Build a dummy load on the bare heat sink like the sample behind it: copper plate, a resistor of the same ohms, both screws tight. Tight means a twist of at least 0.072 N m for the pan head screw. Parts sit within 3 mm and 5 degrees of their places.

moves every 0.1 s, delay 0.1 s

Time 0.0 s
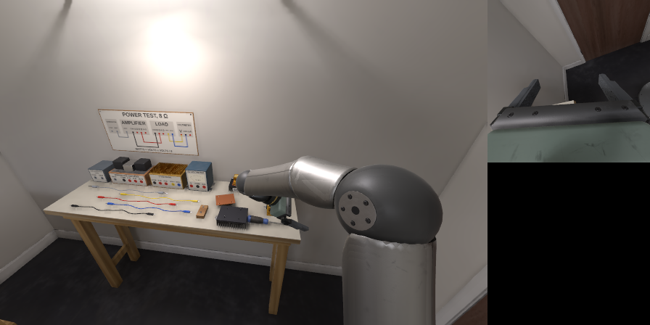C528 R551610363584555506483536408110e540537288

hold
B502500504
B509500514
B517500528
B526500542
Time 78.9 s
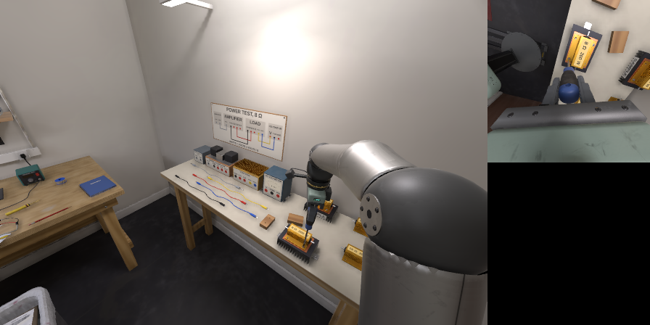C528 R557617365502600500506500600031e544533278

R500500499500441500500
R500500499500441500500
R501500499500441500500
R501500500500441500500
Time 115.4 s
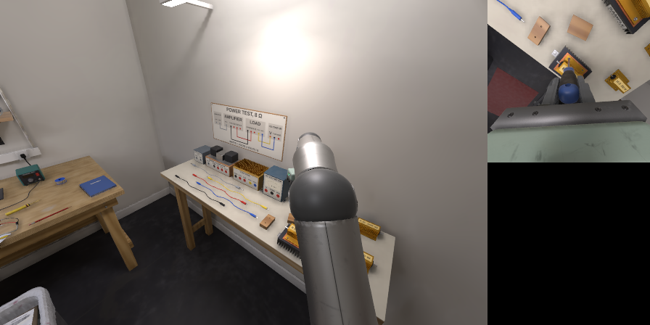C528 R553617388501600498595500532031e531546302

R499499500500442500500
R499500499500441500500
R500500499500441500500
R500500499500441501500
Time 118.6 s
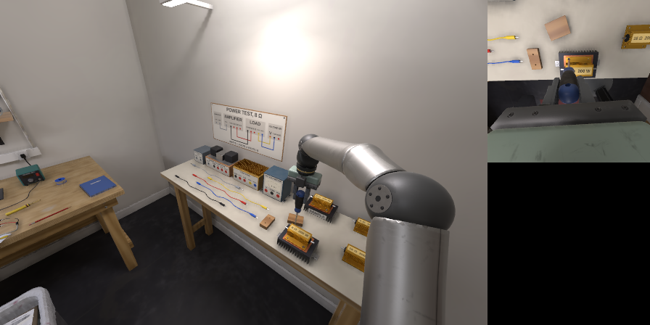C528 R554618388499600499574500433031e560546299

R500503499500561500500
R500503499500561500500
R500503499500560500500
R499503500499560500500
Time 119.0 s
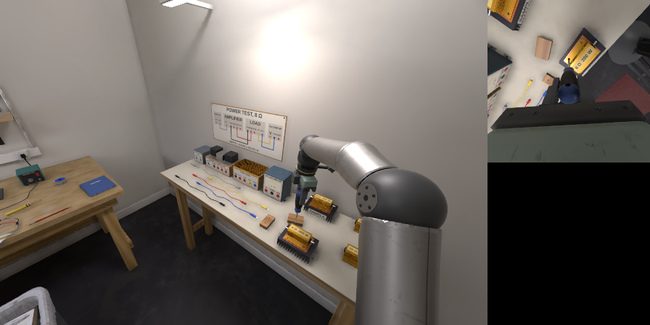C528 R554618387498600501482501402031e554544298

R499503500499560500500
R499503499500560500500
R499503499500560500500
R499503500500561501500
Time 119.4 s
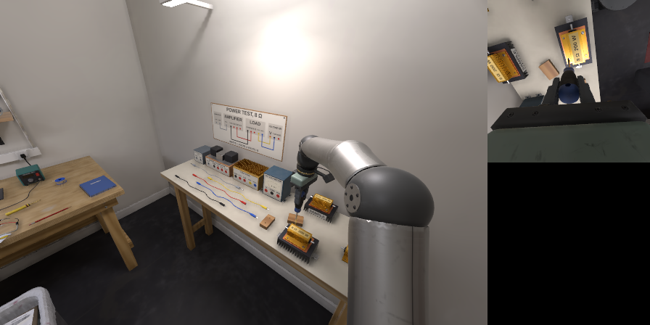C528 R554618387500600502412501452031e548543297

R499503500500561501500
R498503500500560500500
R498503500500560500500
R499503501500560501500
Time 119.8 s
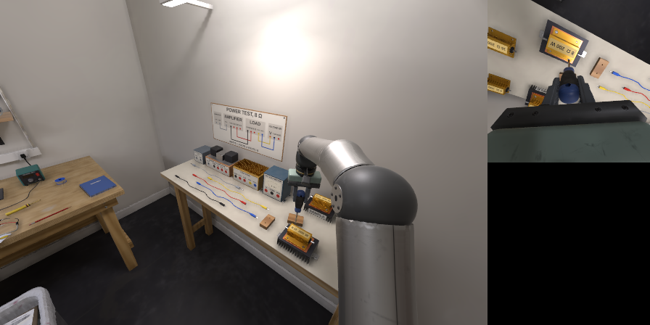C528 R553618387502600502408501539031e543543298

R499503501500560501500
R499503501500561500500
R499503501500561500500
R499503501501560501500
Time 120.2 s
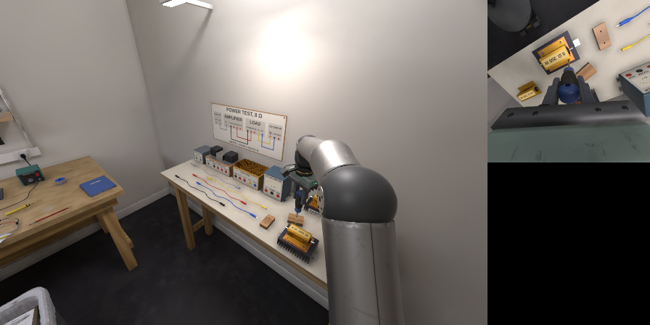C528 R553618387502600500474500597031e538544299

R499503501500560500500
R499503501500560500500
R500503501500560500500
R500503501501561500500
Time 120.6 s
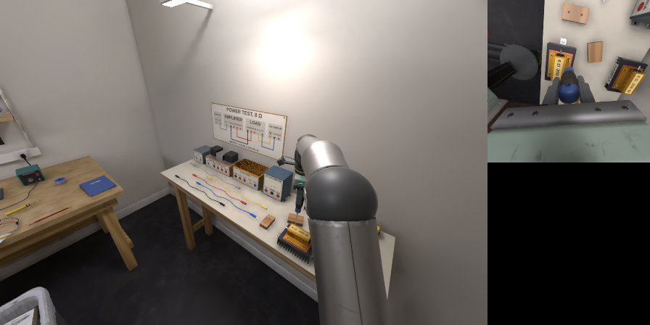C528 R553618388501600499559500581031e534545301

R500503501500560500500
R501503501500560500500
R501503500500557500500
R500503500500536500500
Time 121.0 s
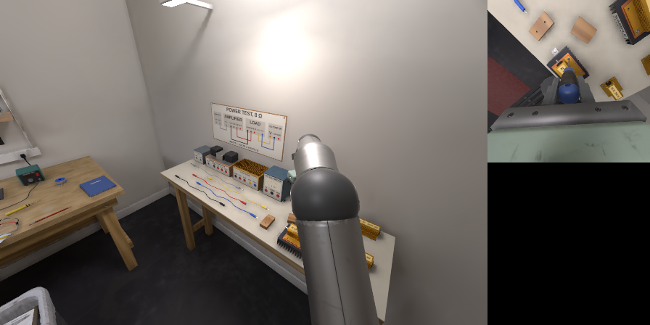C528 R554618388500600498600501506031e529547303

hold
hold
R499503500500501500500
hold
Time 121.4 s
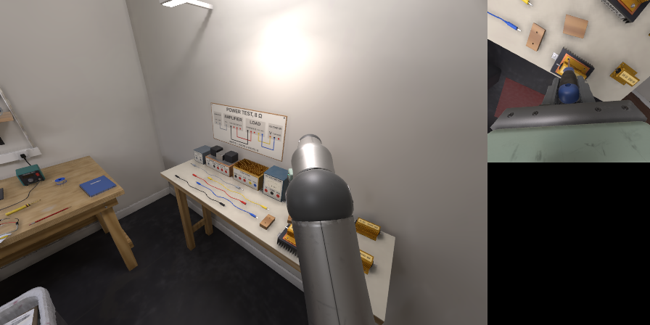C528 R554618388500600498600500496031e528547303

R500502500
R500499500
R500495500500497500500
R499495500500479500500
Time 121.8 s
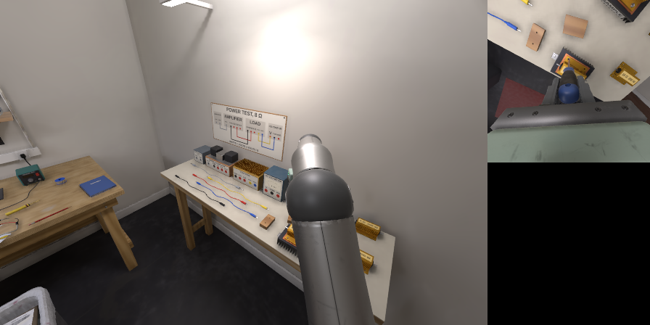C528 R554618388500600498600500496031e529547303

R499497500500459500500
R500499500500450500500
R499499500500448500500
R499500499500448500500
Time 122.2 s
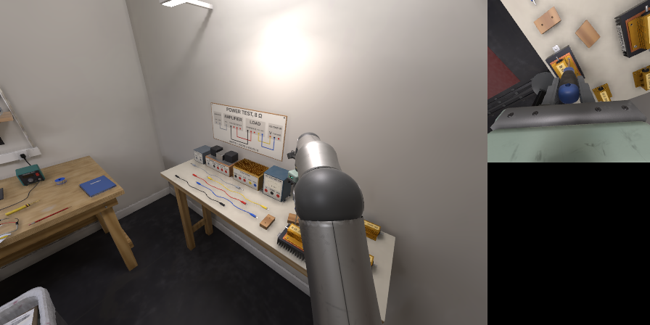C528 R553617388501600498578500562031e532546301

R500500499500449500500
R500500499500449501500
R500500499500448501500
R500500499500448500500
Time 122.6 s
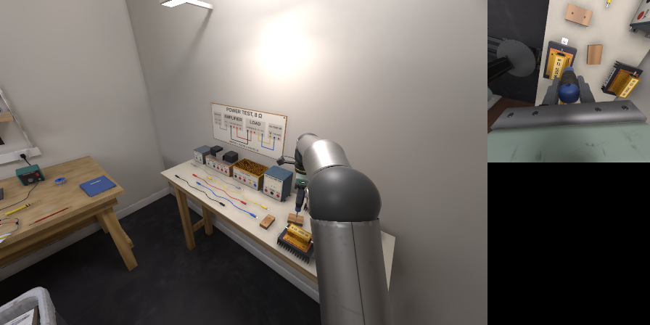C528 R553617387501600500511500599031e537544299

R500499499500449500500
R500500500500448500500
R501500500500448500500
R500500499500448500500
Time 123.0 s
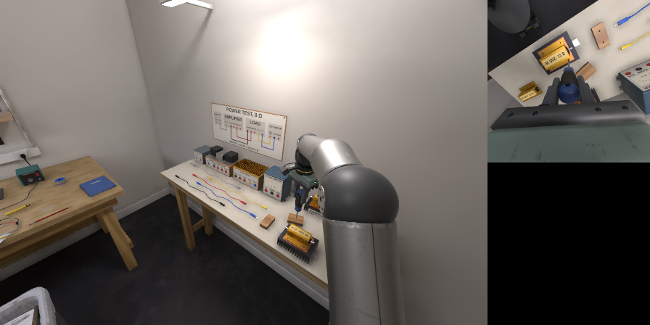C528 R553617387501600501438500578031e541543298

R501499499500449500500
R501499499500449500500
R501501500500452500500
R500505500500470500500
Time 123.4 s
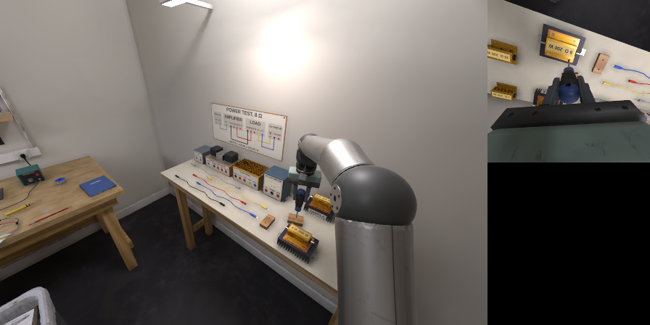C528 R554617387500600502401500514031e545542297

R500507500500493500500
R500505500500521500500
R499503500500542500500
R498503501500552500500
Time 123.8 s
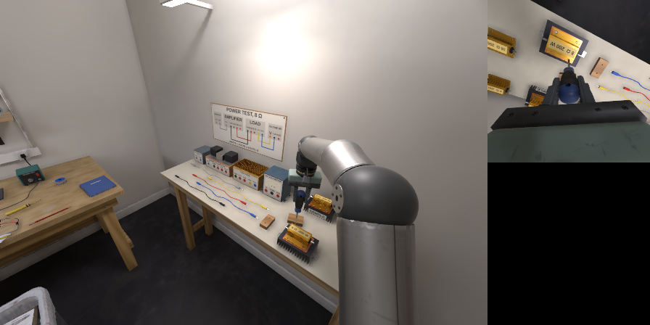C528 R553619387501600502407500536031e544542298

R499503501500554500500
R499503501500554501500
R499503501500554501500
R499503501500555500500
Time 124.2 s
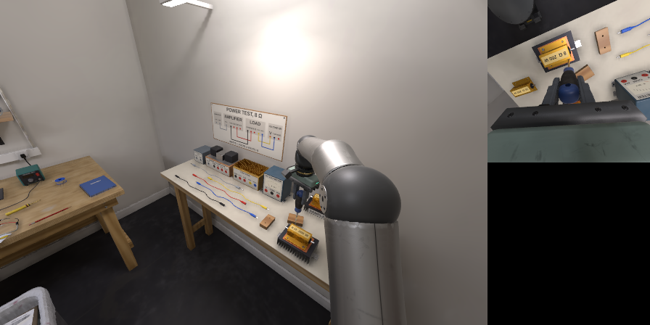C528 R553619387502600500460500591031e539543299

R499503501500555500500
R500503501500555500500
R500503501500552500500
R500503501500534500500
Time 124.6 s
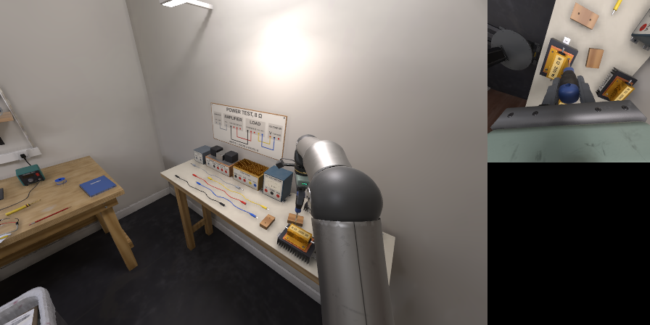C528 R553619388502600499526500596031e536544300

R500503500
hold
hold
R500496500500504500506
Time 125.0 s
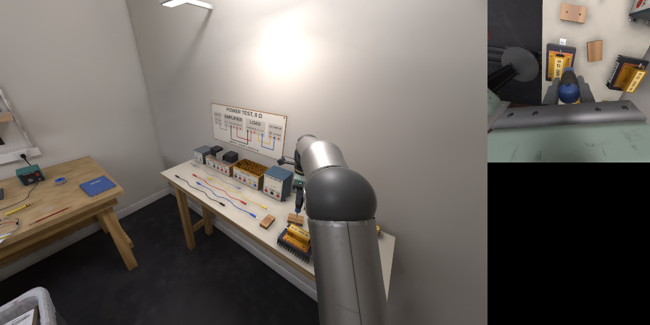C528 R553619388502600499543500590031e535545301

R500488500
R502475498500499500500
R505463495500492499506
R508471489498481498500
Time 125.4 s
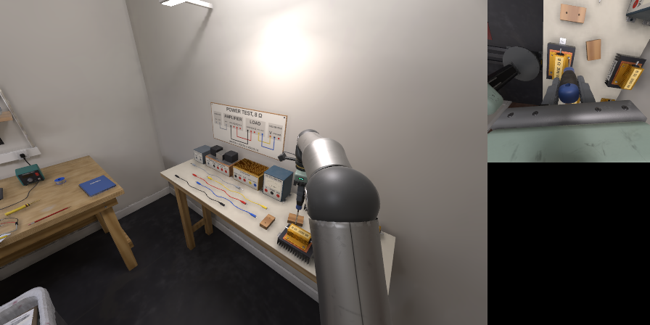C528 R554611387502600499542500591031e535544300

R512486487495471498500
R517494481493461498500
R520500479492454498500
R520504477491450499500
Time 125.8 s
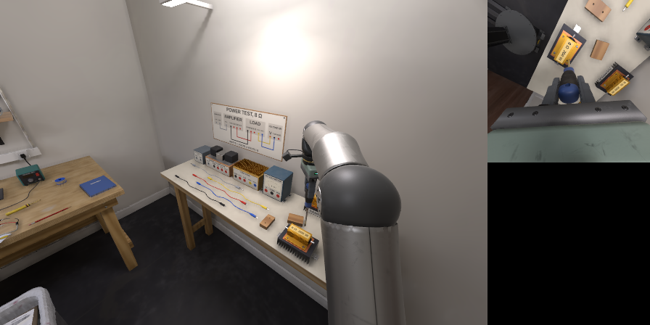C528 R561606379508599493484508598031e539541295

R521505476490449499500
R522506476488449500500
R521506477487449501500
R521506477486450502500
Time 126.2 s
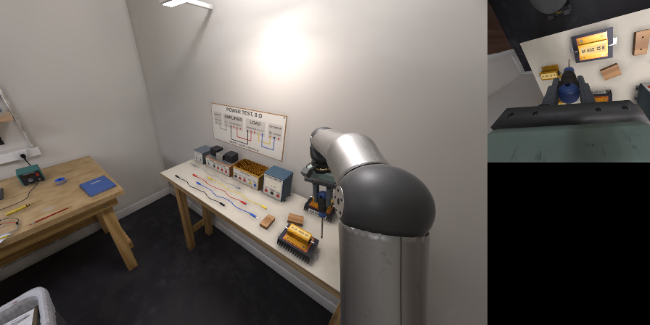C528 R571609369517598486421522557031e543538289

R521505476485450503500
R521506476484450505500
R521507475483451505500
R522509475483454505500
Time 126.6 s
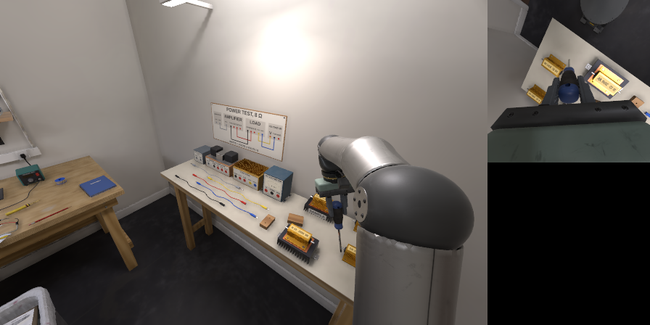C528 R580612358525594478404521482031e546535285

R521511476483458506500
R522516477486465506500
R522522478489473505500
R522528478492482503500
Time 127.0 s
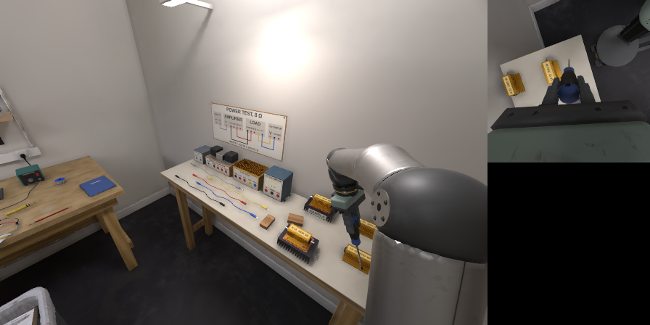C528 R590619348530591473427504432031e549534282

R521532480495489501500
R516530485498495501500
R511526489
R506517495
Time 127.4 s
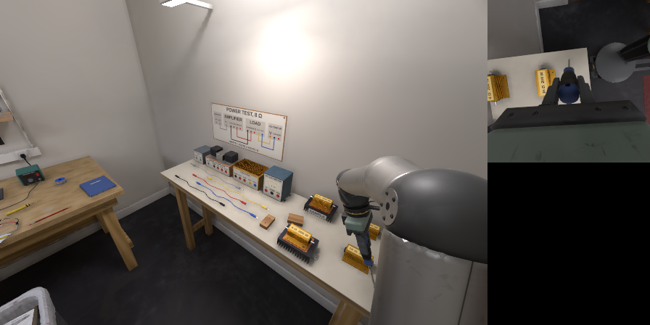C528 R597630341532591472434500425031e551535282

R502509499
R497505502501500501500
R493505505502500502500
R486511512504500505500
